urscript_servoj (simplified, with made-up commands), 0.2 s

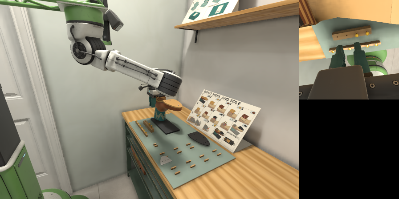R joints 42 71 -106 129 66 -90 90, 713 122 988, -1 1 -100, 0 -100 -1, 21. Torso joints 556. Base. Camera 286 -680 1365, 42 84 -35, 90 -44 2
servoj([0.7369, 1.2441, -1.8467, 2.2504, 1.1559, -1.5663, 1.5631])
rq_move(199)
set_torso([0.556])
set_base([0.000, 0.000, 0.0000])

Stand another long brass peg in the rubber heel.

servoj([0.7884, 1.1812, -1.9897, 2.2344, 1.0131, -1.5038, 1.5521])
set_base([0.000, 0.000, -0.0003])
